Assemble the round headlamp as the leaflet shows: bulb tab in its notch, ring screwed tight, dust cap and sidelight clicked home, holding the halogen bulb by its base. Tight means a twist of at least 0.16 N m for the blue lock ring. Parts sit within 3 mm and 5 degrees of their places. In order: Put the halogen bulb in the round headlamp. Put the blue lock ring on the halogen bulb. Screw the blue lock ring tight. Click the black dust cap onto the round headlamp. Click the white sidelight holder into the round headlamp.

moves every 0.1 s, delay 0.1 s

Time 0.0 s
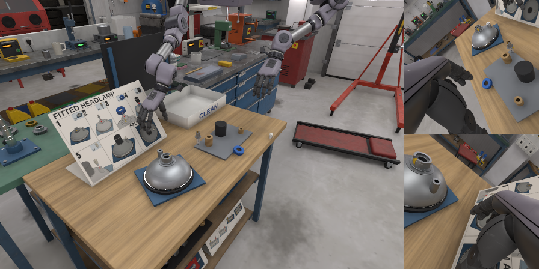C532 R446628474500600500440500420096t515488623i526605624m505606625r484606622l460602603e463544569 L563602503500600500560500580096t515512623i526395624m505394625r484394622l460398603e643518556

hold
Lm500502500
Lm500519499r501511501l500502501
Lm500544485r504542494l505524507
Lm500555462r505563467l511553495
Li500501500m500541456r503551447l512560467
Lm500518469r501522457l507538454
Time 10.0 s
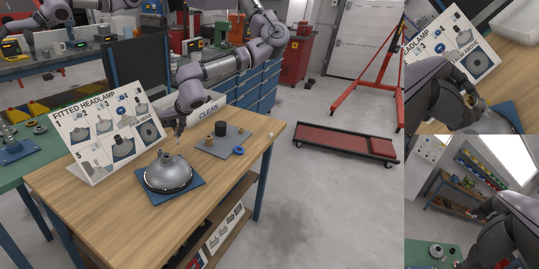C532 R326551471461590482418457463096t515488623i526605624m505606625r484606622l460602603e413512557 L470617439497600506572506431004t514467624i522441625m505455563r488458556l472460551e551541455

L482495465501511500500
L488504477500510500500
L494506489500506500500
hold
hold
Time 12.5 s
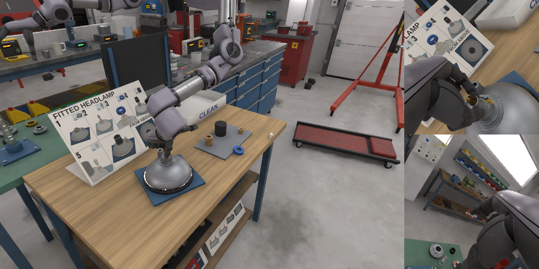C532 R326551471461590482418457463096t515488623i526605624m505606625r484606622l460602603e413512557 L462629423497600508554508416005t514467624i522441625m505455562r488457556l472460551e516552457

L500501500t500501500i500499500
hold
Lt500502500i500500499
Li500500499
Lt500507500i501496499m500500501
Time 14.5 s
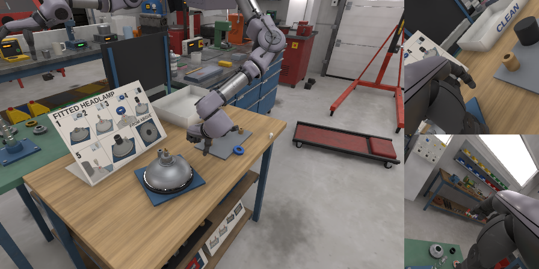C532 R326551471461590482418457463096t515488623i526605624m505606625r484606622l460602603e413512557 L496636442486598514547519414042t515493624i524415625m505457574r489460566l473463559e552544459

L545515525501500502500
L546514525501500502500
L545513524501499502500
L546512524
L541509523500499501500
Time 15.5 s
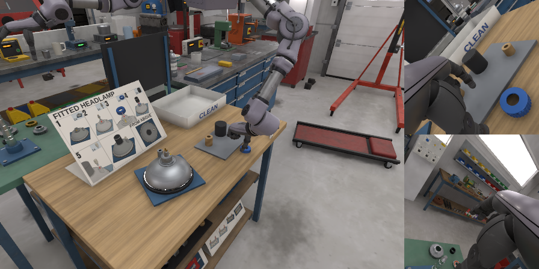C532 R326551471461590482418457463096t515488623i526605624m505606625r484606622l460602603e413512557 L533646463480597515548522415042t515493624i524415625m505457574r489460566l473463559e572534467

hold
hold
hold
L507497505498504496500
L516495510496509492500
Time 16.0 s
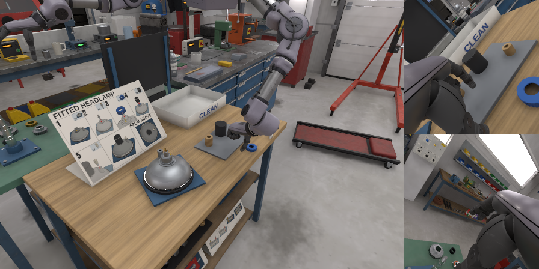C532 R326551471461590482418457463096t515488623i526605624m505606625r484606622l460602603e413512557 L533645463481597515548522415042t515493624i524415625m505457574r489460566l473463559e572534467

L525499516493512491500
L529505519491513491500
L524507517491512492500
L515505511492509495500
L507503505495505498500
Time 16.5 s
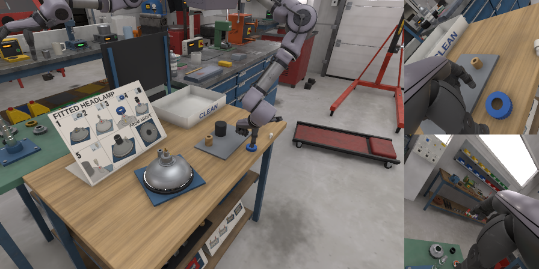C532 R326551471461590482418457463096t515488623i526605624m505606625r484606622l460602603e413512557 L546647471499600503530503405042t515493624i524415625m505457574r489460566l473463559e579529471

L503501502499502499500
hold
hold
L504509502
L507518504
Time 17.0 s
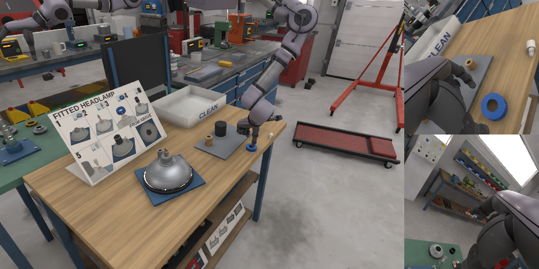C532 R326551471461590482418457463096t515488623i526605624m505606625r484606622l460602603e413512557 L548647471500600500527500404042t515493624i524415625m505457574r489460566l473463559e580528473

L507519505
L505516503
L502513501
L501511501
L500506500
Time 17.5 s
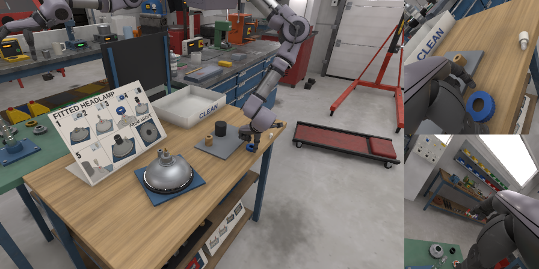C532 R326551471461590482418457463096t515488623i526605624m505606625r484606622l460602603e413512557 L551657473500600500527501404042t515493624i524415625m505457574r489460566l473463559e578538480

hold
hold
Lt500499500i500502500
Lt500496500i499505500
Lt500496500i499505500
Lt500496500i499505500
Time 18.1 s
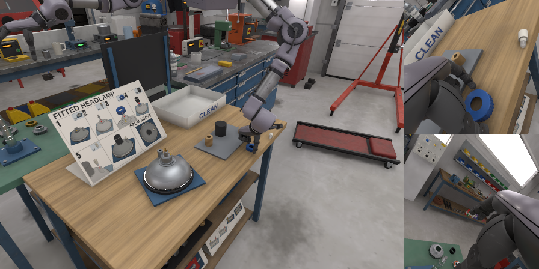C532 R326551471461590482418457463096t515488623i526605624m505606625r484606622l460602603e413512557 L551657473500600500527500404039t515491624i524418625m505457574r489460566l473463559e577539481

Lt500497500i499505500
Lt500497500i499505500
Lt500497500i499505500
Lt500496500i499505500
Lt500496500i500501500
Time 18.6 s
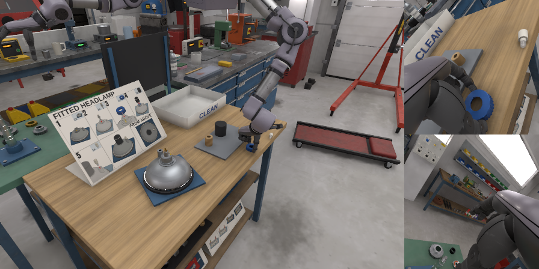C532 R326551471461590482418457463096t515488623i526605624m505606625r484606622l460602603e413512557 L551657473500600500527500404031t515487624i523425626m505457574r489460566l473463559e577539481

Lt501495500i500505499r500500499
Lt501488499i499511498m500500497r500500497l500500498
Lt502483498i499517496
Lm500500497r500500497l500500497
Lt502482497i499518496m500500497r500500497
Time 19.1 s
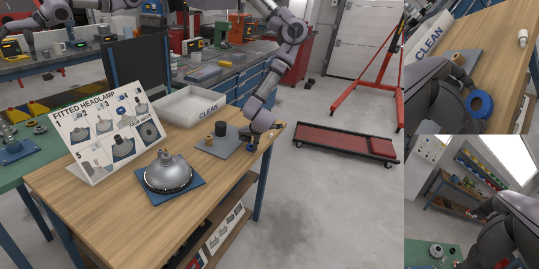C532 R326551471461590482418457463096t515488623i526605624m505606625r484606622l460602603e413512557 L551657473500600500527500404028t514485624i523427625m505457571r489460563l473463558e577539481

Lm500500497l500500498
Lm500500497r500500497l500500498
Lt503482497m500500497l500500498
Lm500500497r500499497l500500498
hold
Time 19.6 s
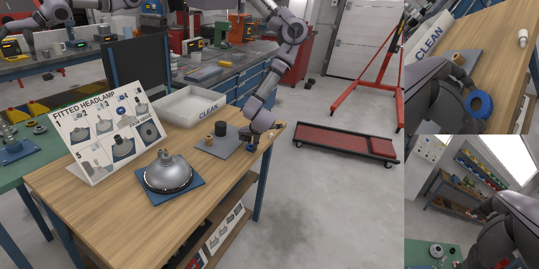C532 R326551471461590482418457463096t515488623i526605624m505606625r484606622l460602603e413512557 L551657473500600500527500404028t513484624i523427626m505456567r489460559l473463554e577539481

L500498500m500500497r500499498l500499498
L500491500500497497500
L500484500500494493500t504482497m500499498r500499499
L501484500499488486500
L499488499498483480500m500499499r500499499l500499499
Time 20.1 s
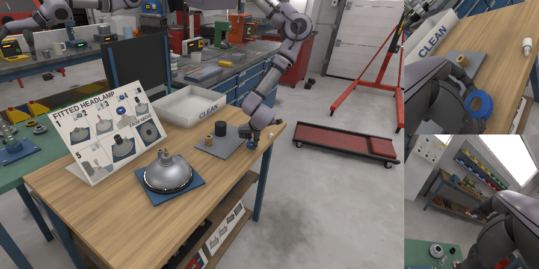C532 R326551471461590482418457463096t515488623i526605624m505606625r484606622l460602603e413512557 L551653473508600500534498406028t514484624i523427626m505456563r488458557l473462552e579536479

L494490496497481479500
L488488493496480479500
L483486490495478480500
L479486488493478480500l500499499
L477486487492478482500
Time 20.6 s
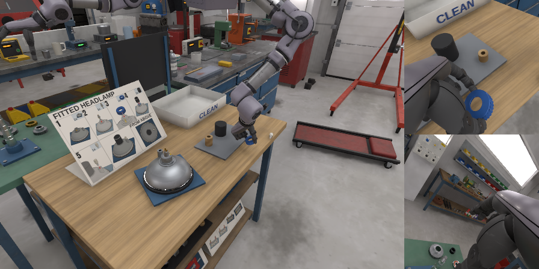C532 R326551471461590482418457463096t515488623i526605624m505606625r484606622l460602603e413512557 L547646470545589504561472426028t514484624i523427626m505455562r488457556l472461551e579534477

L475486487491477483500
L474485485489477483500
L472486486489477485500
L470486485488476486500
L470486484488476487500
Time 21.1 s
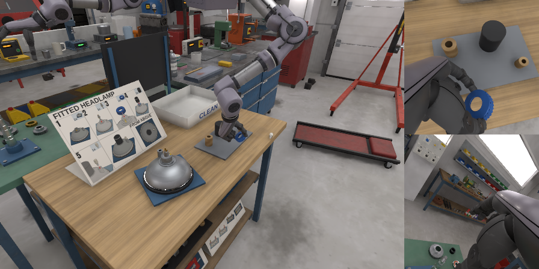C532 R326551471461590482418457463096t515488623i526605624m505606625r484606622l460602603e413512557 L533637462567573513572440464028t514484624i523427626m505455562r488457556l472460550e575538475

L469487485487476489500
L468487484486476490500
L468487485486476491500
L467487484485475492500
L467488484485475493500
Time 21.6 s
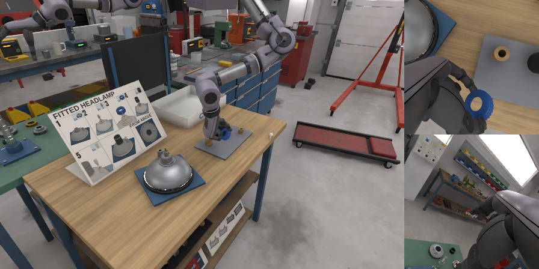C532 R326551471461590482418457463096t515488623i526605624m505606625r484606622l460602603e413512557 L516629454571565529563424515028t514484624i523427626m505455562r488457556l472460550e566547475

L468488484485475494500
L468488483484475495500
L468489483484475496500
L469490484484476497500
L470490484484476498500
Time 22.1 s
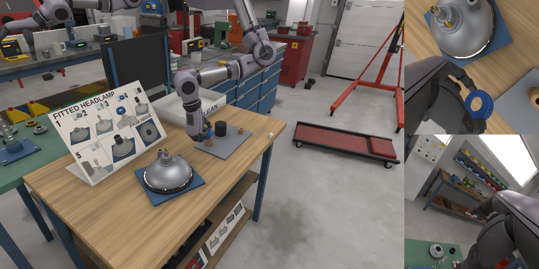C532 R326551471461590482418457463096t515488623i526605624m505606625r484606622l460602603e413512557 L498623445559569542537431562028t514484624i523427626m505455562r488457556l472460550e551558478

L470490484483476500500
L472490483483476501500
L473491484483476501500
L474492484483476502500
L475493485483477503500
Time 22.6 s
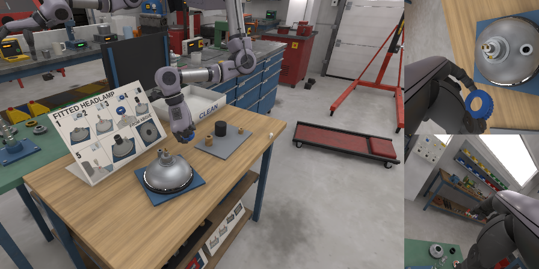C532 R326551471461590482418457463096t515488623i526605624m505606625r484606622l460602603e413512557 L481618436538583541501455589028t514484624i523427626m505455562r488457556l472460550e534566482

L477493485482477504500
L479494486482477505500
L481496487482477506500
L483496488482477506500
L486496489483478507500
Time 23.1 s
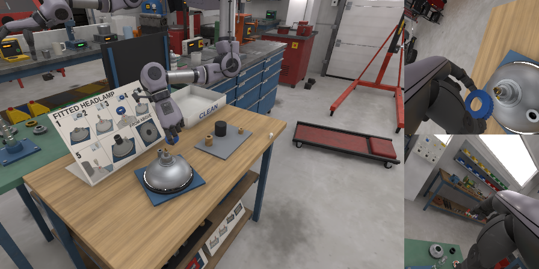C532 R326551471461590482418457463096t515488623i526605624m505606625r484606622l460602603e413512557 L468615427515596523462484591028t514484624i523427626m505455562r488457556l472460550e520569486

L491502492484481507500t504482497
L495509496487484506500
L498510499491489504500
L499508499494493503500
L500505500497497501500
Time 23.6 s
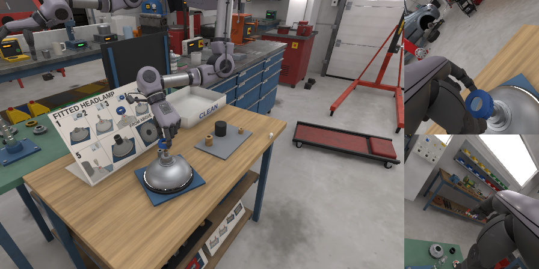C532 R326551471461590482418457463096t515488623i526605624m505606625r484606622l460602603e413512557 L464618424501600501437499578028t515484624i523427626m505455562r488457556l472460550e514571491

hold
hold
hold
L501509501
L501518501
L500521501
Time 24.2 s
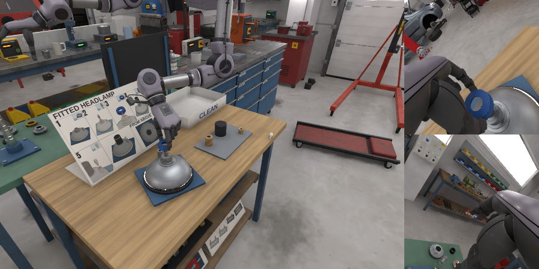C532 R326551471461590482418457463096t515488623i526605624m505606625r484606622l460602603e413512557 L464620424500600500436500577028t515484624i523427626m505455562r488457556l472460550e514571492

L499519500
L500515500
L501510500
L500507500
L500506500
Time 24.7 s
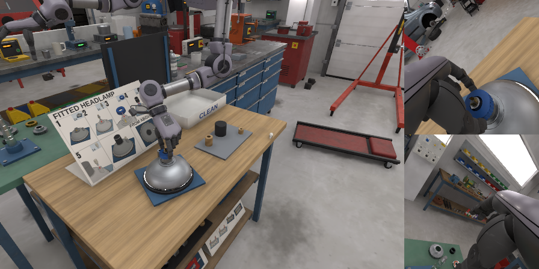C532 R326551471461590482418457463096t515488623i526605624m505606625r484606622l460602603e413512557 L464629424500600500436500577028t515484624i523427626m505455562r488457556l472460550e512571493

hold
L500501500
hold
hold
L500501499500521500500
L500501498500542500500
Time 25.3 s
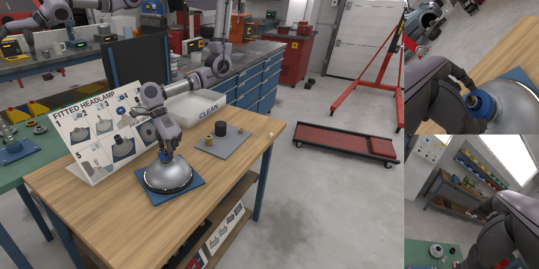C532 R326551471461590482418457463096t515488623i526605624m505606625r484606622l460602603e413512557 L464631424500600500439500579028t515484624i523426626m505455562r488457556l472460550e512571494

L500501498500549500500
L499501498500550501500
L499501498500550501500
L499501499500550501500
L498501499500549501500
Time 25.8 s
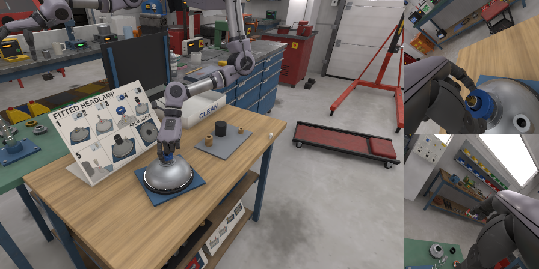C532 R326551471461590482418457463096t515488623i526605624m505606625r484606622l460602603e413512557 L464631423501600500526500597028t515484624i523427626m505455562r488457556l472460550e535569493

L498501499500549500500
L498501500501548500500
L498501500501548501500
L498501500501547501500
L499501500501546500500
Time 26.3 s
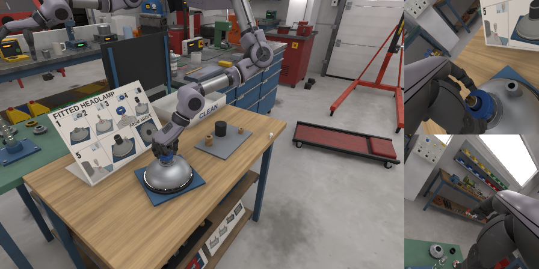C532 R326551471461590482418457463096t515488623i526605624m505606625r484606622l460602603e413512557 L463631422501600500592500539029t515485624i523427626m505455562r488457556l472460550e548559478

L499501501501547500500
L498501501501547500500
L498501501501548500500
L499501502501550501500t501482497
L499501502501551500500
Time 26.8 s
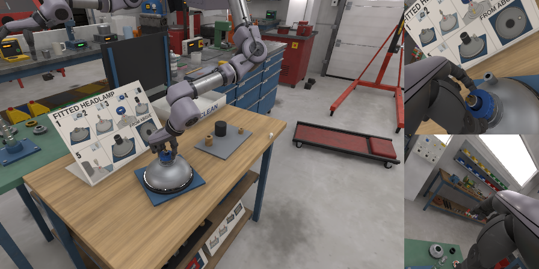C532 R326551471461590482418457463096t515488623i526605624m505606625r484606622l460602603e413512557 L462631423500600499589499454029t516485624i523427626m505455562r488457556l472460550e538553462

L499501502500551500500
L500501502500550500500
L500501502500550499500
L500501502500550498500
L500501502500550498500
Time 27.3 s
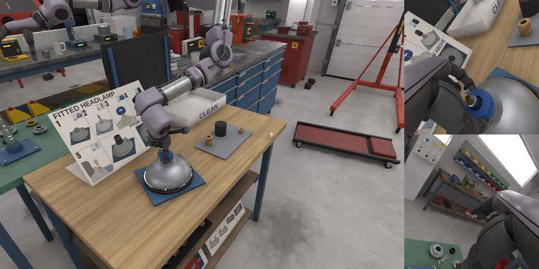C532 R326551471461590482418457463096t515488623i526605624m505606625r484606622l460602603e413512557 L462631424499600499514500401028t515484624i523426626m505455562r488457556l472460550e508554459

L501500502500550499500
L501500502500551499500t501484498i499518496
L500500502500538499500t500492499i499508498
L500500501499518499500t501500500i500499500
hold
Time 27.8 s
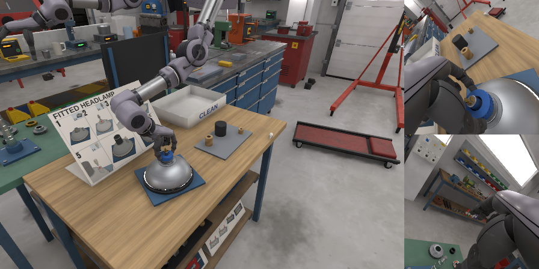C532 R326551471461590482418457463096t515488623i526605624m505606625r484606622l460602603e413512557 L462631425499600501440500420029t515484624i523426626m505455562r488457556l472460550e487553466

Lt500501500i500499500
hold
Lt500501500i500499500
Lt500505500i501494500m500500501r500500501l500500501
Lt500505500m500501505r500501505l500501504
Lt500503500m500501506r500503506
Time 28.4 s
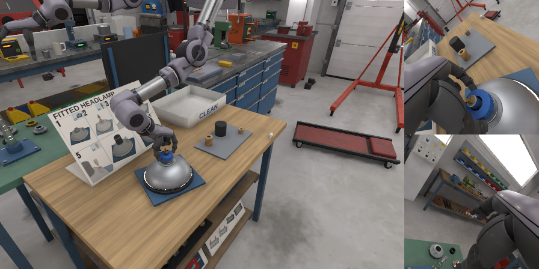C532 R326551471461590482418457463096t515488623i526605624m505606625r484606622l460602603e413512557 L462631425500600500438500421036t515488624i523421626m505455563r488457556l472460551e486553467

Lt500499500i500499500m500500506r500502507l500501504
L500499500m500500506r500501505l500501504
Lm500500505l500501504
L500500500500487500500r500500502l500501504
L499500499500467500500m500500502
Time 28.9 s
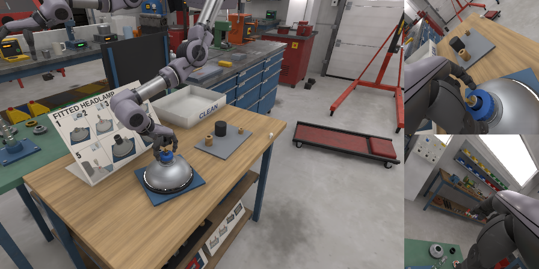C532 R326551471461590482418457463096t515488623i526605624m505606625r484606622l460602603e413512557 L462631425500600500440500420036t515489624i524418626m505456573r489460565l473462558e487553467

L499499497500455500500
L499500498500452501500
L499501499501452501500
L500500498501451501500
L500499497500451501500
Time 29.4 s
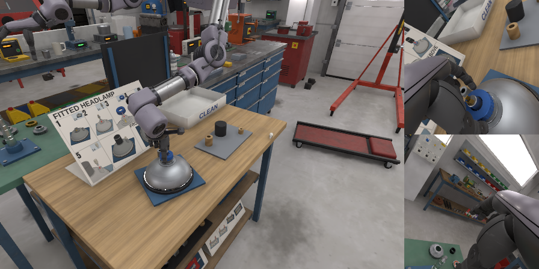C532 R326551471461590482418457463096t515488623i526605624m505606625r484606622l460602603e413512557 L461631424501600499520499402036t515489624i524418626m505456574r489460566l473462560e502553460

L501500498500450502500
L501500499501451502500
L501500499501452502500
L501500499500450502500
L502501500500450501500
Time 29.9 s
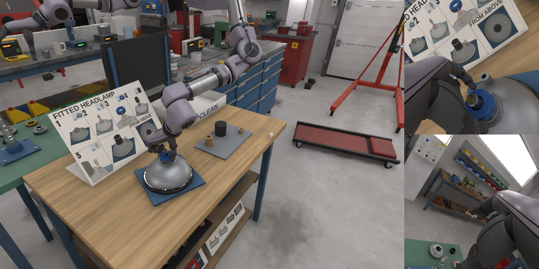C532 R326551471461590482418457463096t515488623i526605624m505606625r484606622l460602603e413512557 L462631422502600500590499457036t515489624i524418626m505456574r489460566l473462560e533553461

L502500500499453501500
L501500500499454502500
L501500501499455502500
L501500501499454501500
L501500502499454500500
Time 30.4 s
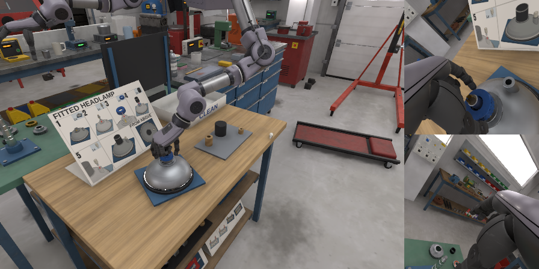C532 R326551471461590482418457463096t515488623i526605624m505606625r484606622l460602603e413512557 L463631422501600501591499542036t515489624i524418626m505456574r489460566l473462560e548557474

L501500501499452500500
L501500501498451500500
L501500502498451500500
L501500502499450500500
L501500502499452499500
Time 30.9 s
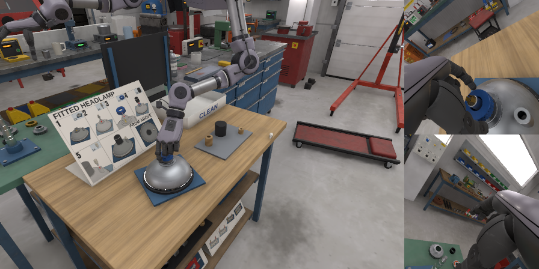C532 R326551471461590482418457463096t515488623i526605624m505606625r484606622l460602603e413512557 L464631423499600501522499597036t515489624i524418626m505456574r489460566l473462560e539568491

L500500502499451499500
L499500503500452499500
L499500502500451499500
L499500502500451499500
L499499502500451499500t500498500i500503500
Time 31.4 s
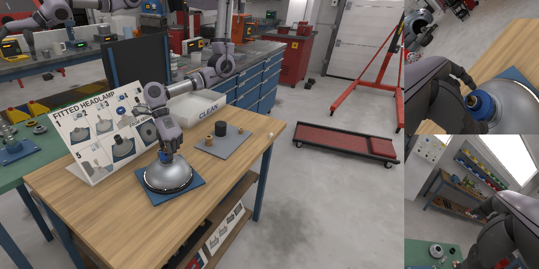C532 R326551471461590482418457463096t515488623i526605624m505606625r484606622l460602603e413512557 L464631424499600500436499577036t515489624i524418626m505456574r489460566l473462560e515572494

L498499502500451499500t500496500i500505500
L498499502501460499500
L499499501501478499500t500496500i500505500
Lt500497500i500501500
Lt499500500i500501500
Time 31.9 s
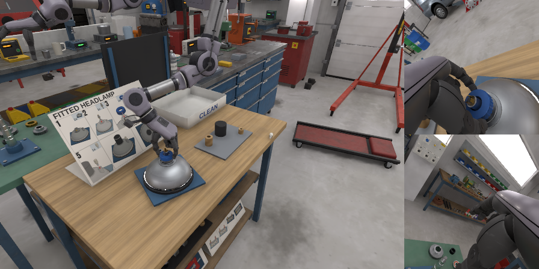C532 R326551471461590482418457463096t515488623i526605624m505606625r484606622l460602603e413512557 L463631424499600500402500522031t515485624i523423626m505456574r489460566l473462560e497567485

Lt500493499i499507499m500500499r500500499l500500499
L501500500500507499500t501487498i499514497m500500497r500500497l500500497
L501501500500526500500t501483497i499517496
L502501499500542500500m500500497r500500497
L502500499500547500500t502482497i499517496m500500497r500500497l500500498
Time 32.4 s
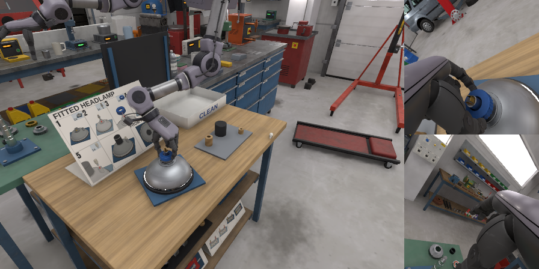C532 R326551471461590482418457463096t515488623i526605624m505606625r484606622l460602603e413512557 L464631424500600500411500546028t515484624i523425625m505456571r489460563l473462557e500568488

L501500498500549500500i499517497m500500497l500500498
L501500498500550500500m500500497r500500497l500500498
L501500498499548501500m500500497r500499497l500500498
L500501498500548501500
L500501498500549501500m500500497r500499498l500499498
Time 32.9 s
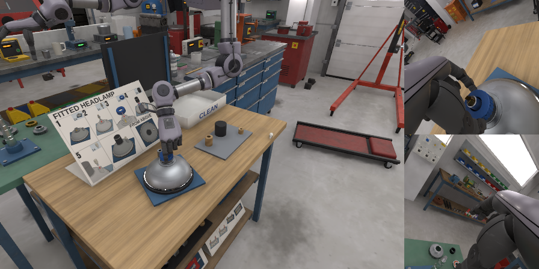C532 R326551471461590482418457463096t515488623i526605624m505606625r484606622l460602603e413512557 L464631423500600500482500598028t514484624i523426626m505456567r488459558l473462554e523572495

L500500498500549501500
L499500498500549501500
L499501498500549501500t503482497m500499498r500499499l500499498
L499500499501548501500
L498500499501548501500
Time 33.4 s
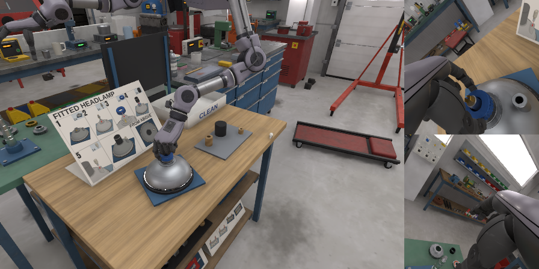C532 R326551471461590482418457463096t515488623i526605624m505606625r484606622l460602603e413512557 L463631423501600500568500574028t514484624i523426626m505455563r488458557l472461552e544565487

L498501499501547501500
L498501499501545500500
L498501500501544500500
L498500500501546500500
L498500501501548501500
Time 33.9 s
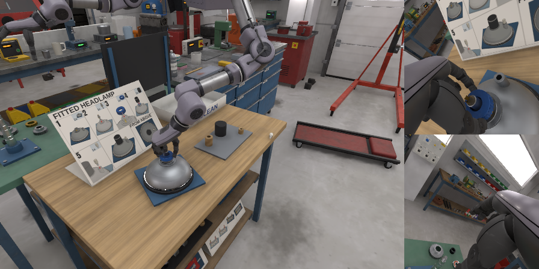C532 R326551471461590482418457463096t515488623i526605624m505606625r484606622l460602603e413512557 L462631422501600499600499495029t515484624i523426626m505455563r488458556l472461551e546554468

L498500501501549501500
L498500501501549500500
L498500501501549499500
L499500502501548499500
L499500502501550499500
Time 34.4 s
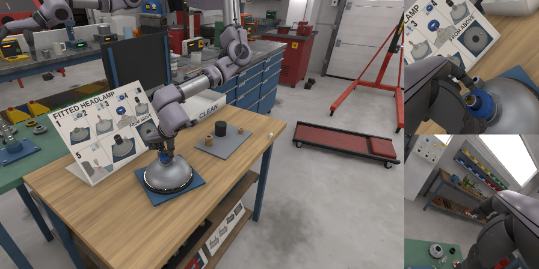C532 R326551471461590482418457463096t515488623i526605624m505606625r484606622l460602603e413512557 L462631423500600499558499418029t516484624i523426626m505455563r488458556l472461551e524554459

L499500502501550499500
L499500503500550499500
L500500503500549499500
L500500503500549499500
L500500503500546499500t501486498i499513497l500499500
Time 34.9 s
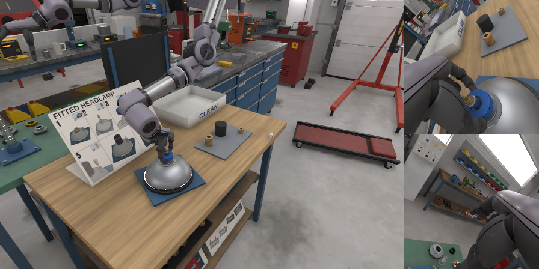C532 R326551471461590482418457463096t515488623i526605624m505606625r484606622l460602603e413512557 L462631424499600500470500405028t515484624i523425626m505455563r488458556l472461551e494552462

L500500502500529499500t501495499i500504499
Lt501500500i500499500l500501500
L499500501499502499500t500501500l500501500
Li500499500
Lt499501500
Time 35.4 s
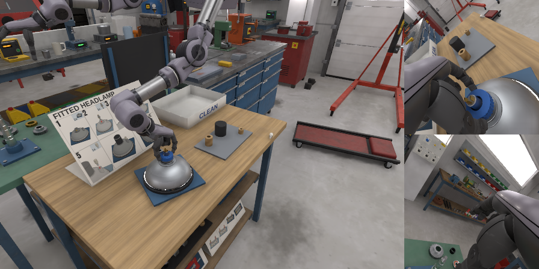C532 R326551471461590482418457463096t515488623i526605624m505606625r484606622l460602603e413512557 L462631425500600500438500421032t516486624i523424626m505455563r488458556l472461551e486553467

Lt499502500i500497500
Lt499505500i500495500m500501503r500501503l500501502
Lt500503500m500501506r500501505l500501504
Lt500501500m500500507r500502506l500500506
Lm500500506r500501506l500501505
Lm500500505l500501504
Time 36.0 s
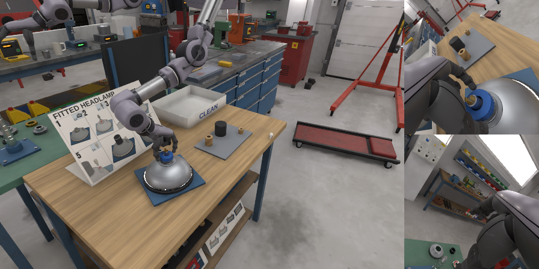C532 R326551471461590482418457463096t515488623i526605624m505606625r484606622l460602603e413512557 L462631425500600500438500421037t515490624i524419626m505456568r489459561l473462555e486553467

L500500500500496500500m500501504r500500503l500501503
L500500499500479500500
L499500498500462500500
L499499498500453500500
L499500499500452501500
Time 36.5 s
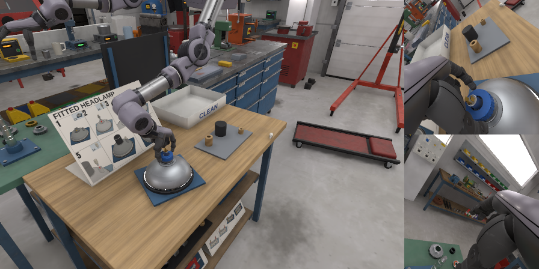C532 R326551471461590482418457463096t515488623i526605624m505606625r484606622l460602603e413512557 L462631424500600499465499406037t515489624i524418626m505457574r489460566l473463559e490552463

L500500499501451501500
L500500498501451501500
L500500497500450501500
L501500498500451502500
L501500499500451502500
